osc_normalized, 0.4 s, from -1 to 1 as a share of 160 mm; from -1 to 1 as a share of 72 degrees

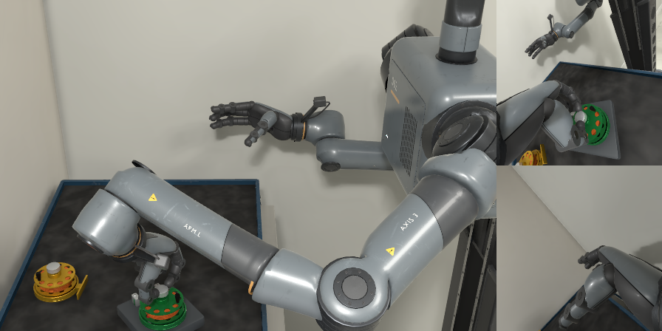R 423 -243 166, 81 58 -6, 58 -79 21, 96, tips 17 -13 122, 29 106 123, 6 107 125, -18 107 121. L 561 177 68, 1 -1 -100, 46 89 0, 9, tips 17 -28 108, 25 -61 109, 6 -45 63, -14 -43 56. Base. Camera 471 1053 783, -6 -87 -48, -100 6 0

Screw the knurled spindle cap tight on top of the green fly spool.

[0.000, 0.000, 0.000, 0.000, 0.000, 0.000, -1.00, 0.000, 0.000, 0.000, 0.000, 0.000, 0.000, 0.000, 0.000, 0.000, 0.000, 0.000, 0.000, -0.020, -0.008, 0.007, 0.005, -0.003, -0.392, 1.00, 0.000, 0.000, 0.000, 0.000, 0.000, 0.000, 0.000, 0.000, 0.000, 0.000, 0.000, 0.000, 0.000, 0.000, 0.000]
